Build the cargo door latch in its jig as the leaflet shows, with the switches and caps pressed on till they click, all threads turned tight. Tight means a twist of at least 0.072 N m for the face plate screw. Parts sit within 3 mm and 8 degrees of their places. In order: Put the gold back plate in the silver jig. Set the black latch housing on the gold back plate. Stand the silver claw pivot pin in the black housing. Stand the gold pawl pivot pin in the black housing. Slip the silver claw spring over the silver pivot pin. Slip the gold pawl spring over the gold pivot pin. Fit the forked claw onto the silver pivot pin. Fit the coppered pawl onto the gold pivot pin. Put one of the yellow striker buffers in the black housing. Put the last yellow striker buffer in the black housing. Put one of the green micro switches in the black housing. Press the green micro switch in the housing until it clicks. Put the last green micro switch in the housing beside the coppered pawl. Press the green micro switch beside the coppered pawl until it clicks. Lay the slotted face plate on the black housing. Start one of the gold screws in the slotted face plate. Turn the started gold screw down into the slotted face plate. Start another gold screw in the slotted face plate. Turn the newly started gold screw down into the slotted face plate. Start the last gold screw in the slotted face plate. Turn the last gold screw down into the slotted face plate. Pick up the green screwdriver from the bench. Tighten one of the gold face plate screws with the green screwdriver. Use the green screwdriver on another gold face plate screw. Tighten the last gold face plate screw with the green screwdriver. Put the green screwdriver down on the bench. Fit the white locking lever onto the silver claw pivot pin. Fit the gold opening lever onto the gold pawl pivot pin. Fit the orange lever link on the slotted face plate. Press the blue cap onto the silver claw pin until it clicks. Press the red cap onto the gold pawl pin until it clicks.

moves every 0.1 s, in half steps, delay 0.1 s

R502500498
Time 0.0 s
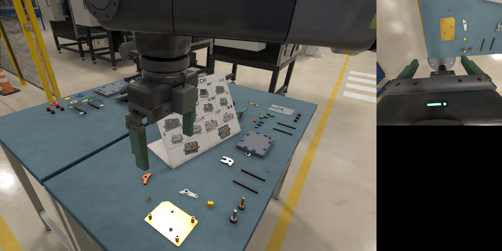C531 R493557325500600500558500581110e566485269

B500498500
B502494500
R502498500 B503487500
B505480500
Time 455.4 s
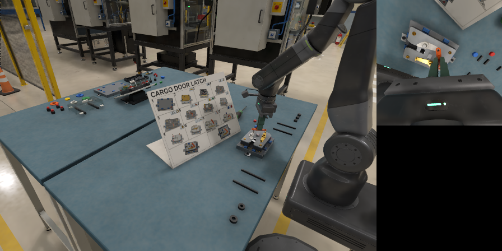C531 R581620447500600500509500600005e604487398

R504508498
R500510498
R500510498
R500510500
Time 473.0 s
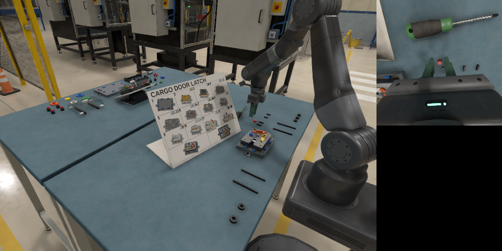C531 R588631495500600500559500581025e597503434

R522532480
R511530491
R502518496
hold
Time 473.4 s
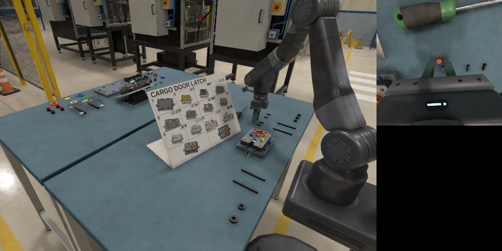C531 R591637493500600500559500581025e597505437

hold
R502498496500500500475
hold
R500500498
hold
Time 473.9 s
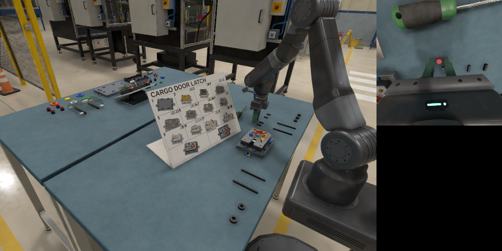C531 R591637493500600500559500581025e597505437

R500498498
hold
hold
hold
R500472498
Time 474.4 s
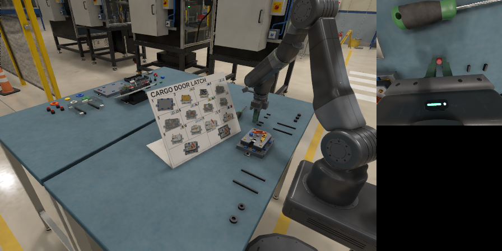C531 R591637493500600500559500581014e597505437

R500444496
R499422488500498500500
R495416473500496500500
R489436438500492500500
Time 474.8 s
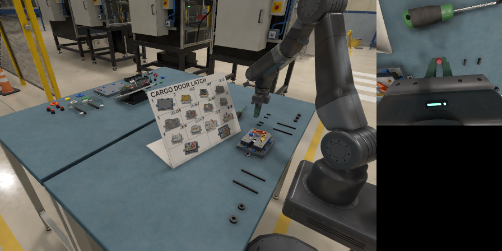C531 R591624492500600500558500582014e601497426

R483466401500486500500
R479486385500484500500
R479494383498484500500
R479496381498484500500
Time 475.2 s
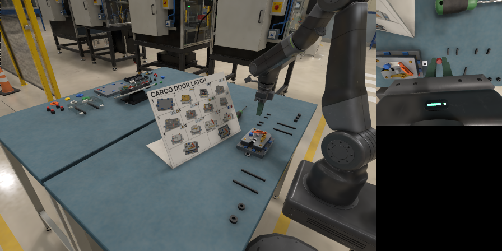C531 R587618471500600501549499587014e604490409

R481496383500482502500
R484496395500484502500
R486500412498488500500
R489510440498492500500
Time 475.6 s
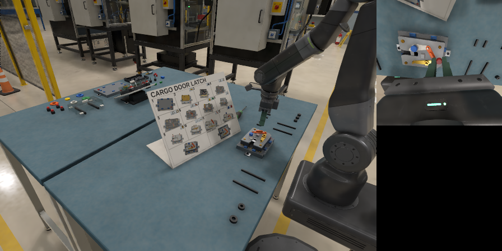C531 R583617447500600501538499592014e608485394

R493516469
R497512488
hold
hold
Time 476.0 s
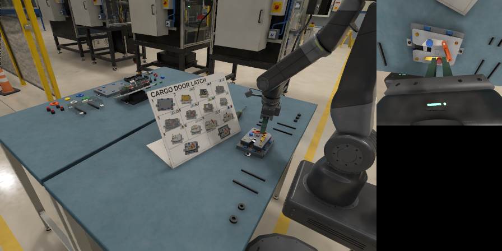C531 R582619441500600500536500593014e607485393

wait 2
R500500500
R500500502
hold
R500500500
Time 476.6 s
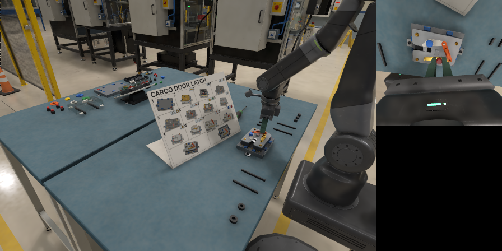C531 R582619441500600500536500593014e607485393

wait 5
R502502498
R506504497
R509504495
R509504495
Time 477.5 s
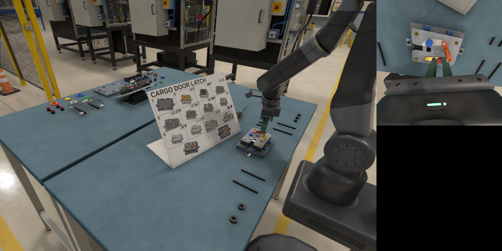C531 R583620440500600500536500593014e607485394

R511504495
R511504495
R506506497
R502508498
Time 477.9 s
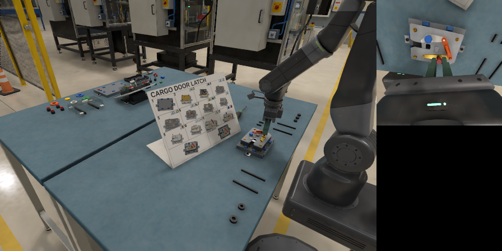C531 R585621440500600500536500593014e607485394

R500510500
R500510500
R500510498
R500510498
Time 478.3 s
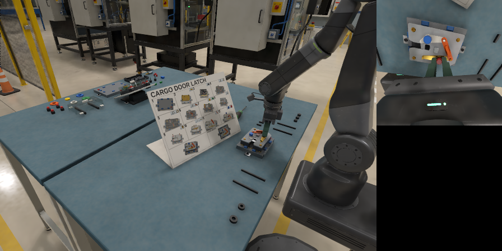C531 R585623440500600500536500593014e605486395

R500508498
hold
hold
R500500500
hold
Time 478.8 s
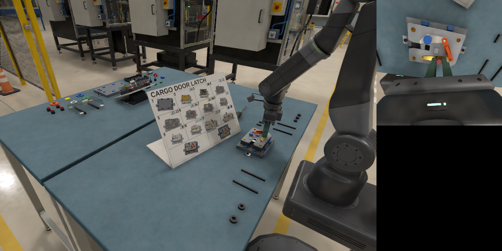C531 R585624440500600500536500593014e605486396

hold
hold
R500500500500500500510
R500500500500500500505
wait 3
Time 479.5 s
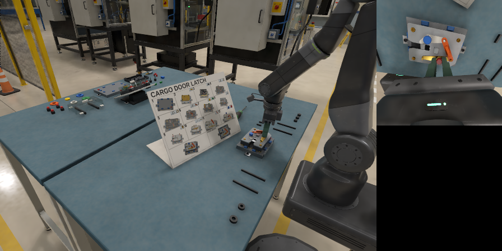C531 R585624440500600500536500593014e605486396

hold
hold
hold
hold
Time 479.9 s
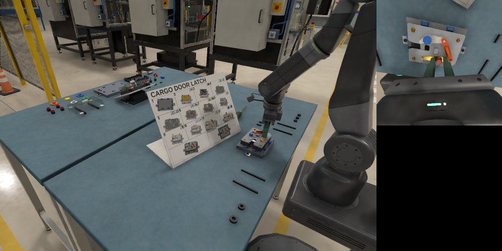C531 R585624440500600500536500593019e605486396

hold
R500478498
R496456500500498500536
R475448505
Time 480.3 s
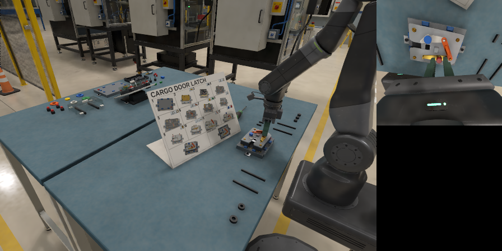C531 R584619440500600500535500594019e608485392

R448450512500500500540
R434458517500500500540
R434468517500500500540
R448478512500500500540
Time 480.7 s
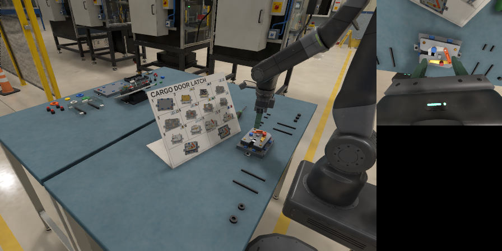C531 R573611443500600500535500594072e609485390

R467484508500500500527
R485490504
hold
R500500498
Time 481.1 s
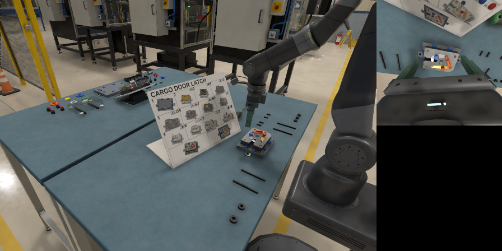C531 R567608444500600500535500594110e607485391

hold
hold
hold
hold
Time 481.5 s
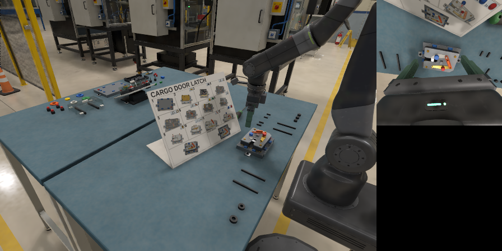C531 R567608444500600500535500594110e607485391

hold
hold
hold
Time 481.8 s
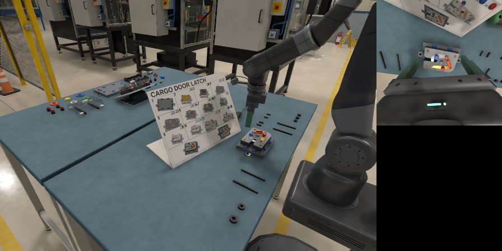C531 R567608444500600500535500594110e607485391

hold
hold
hold
hold
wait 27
done
